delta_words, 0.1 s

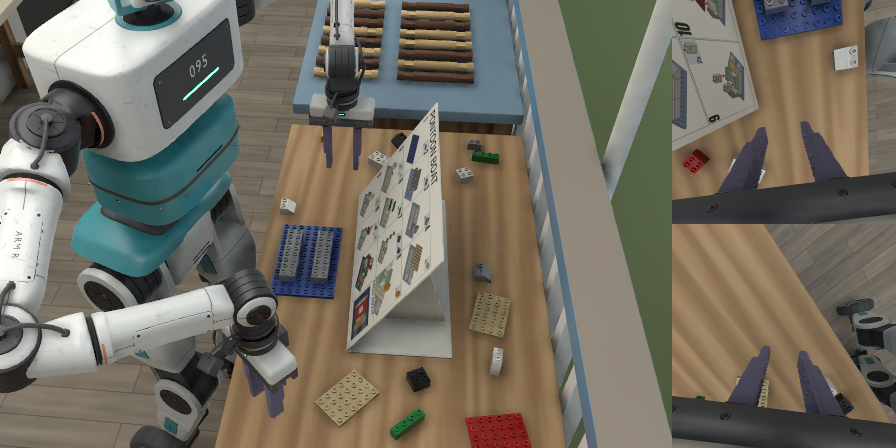R -123 984 582, 0 100 0, -64 0 77, 39. L 3 989 1174, 0 100 3, -99 0 13, 47. Base. Camera 1067, -1 71 70, 100 1 0

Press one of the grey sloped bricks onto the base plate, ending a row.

R down 1 tipaway 0 L right 34 away 40 tipaway 0 open 3 B500500500
